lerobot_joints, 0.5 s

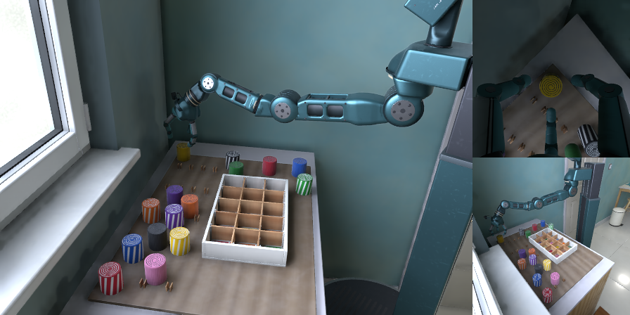R joints -17 74 32 15 -59 144, 757 219 105, 25 -6 -97, -66 -74 -13, 76, tips 0 -47 153, 40 23 153, -40 23 153. Torso joints 483. Base. Camera -206 1130 707, 55 -70 -46, -78 -63 3
{"j1.pos": -17.5, "j2.pos": 74.3, "j3.pos": 32.0, "j4.pos": 15.0, "j5.pos": -59.4, "j6.pos": 143.6, "grip.pos": 51, "thumb_x.pos": 0.0, "thumb_y.pos": -46.5, "thumb_z.pos": 152.6, "index_x.pos": 40.0, "index_y.pos": 23.1, "index_z.pos": 152.7, "middle_x.pos": -40.1, "middle_y.pos": 23.1, "middle_z.pos": 152.9, "t1.pos": 482.8, "forward.pos": 0.0, "left.pos": 0.0, "turn_left.pos": 0.0}

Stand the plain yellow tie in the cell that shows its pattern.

{"j1.pos": -17.5, "j2.pos": 74.9, "j3.pos": 31.5, "j4.pos": 15.0, "j5.pos": -59.6, "j6.pos": 143.6, "grip.pos": 52, "thumb_x.pos": 0.0, "thumb_y.pos": -46.5, "thumb_z.pos": 152.6, "index_x.pos": 40.3, "index_y.pos": 23.3, "index_z.pos": 152.7, "middle_x.pos": -40.3, "middle_y.pos": 23.4, "middle_z.pos": 152.9, "t1.pos": 469.2, "forward.pos": -0.1, "left.pos": 0.0, "turn_left.pos": 0.0}
